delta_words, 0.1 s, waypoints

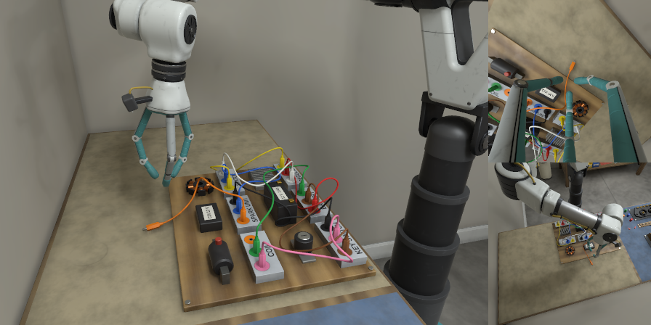R -162 354 657, -14 99 3, -34 -7 94, 28, tips 0 -22 199, 15 9 199, -19 11 200. Base. Camera 474, 0 44 90, 100 0 0

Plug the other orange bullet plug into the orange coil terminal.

R left 16 down 28 away 1 ccw 21 open 1t500500500i500500500m500499499 B500499500
